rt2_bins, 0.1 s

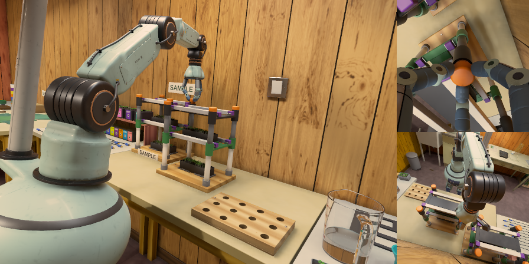R 595 183 333, 0 -2 -100, 50 -87 2, 24, tips 0 -20 145, 17 10 145, -18 10 146. Base. Camera -312 -557 401, 78 60 -19, 62 -78 8

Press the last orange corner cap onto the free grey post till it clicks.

0 128 128 123 128 128 128 239 128 128 128 128 128 128 128 128 128 128 128 128
